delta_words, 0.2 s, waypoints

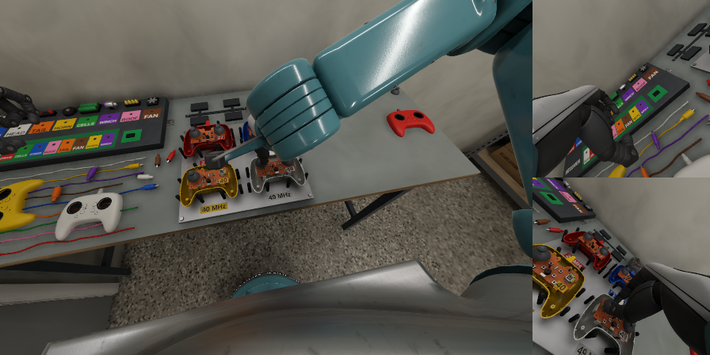R -9 309 237, 0 100 1, -19 -1 98, 1, tips 15 34 125, 16 56 126, 6 44 67. L -458 259 247, 0 100 0, 19 0 -98, 28, tips 16 -17 107, 16 -77 108, 6 -43 74. Base. Camera 400, 0 86 50, 100 0 0

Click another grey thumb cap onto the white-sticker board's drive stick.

R tipaway 0 close 1t501506499i501493498m500500501 L right 0 close 1t500500500i500500500m500500500 B500500500
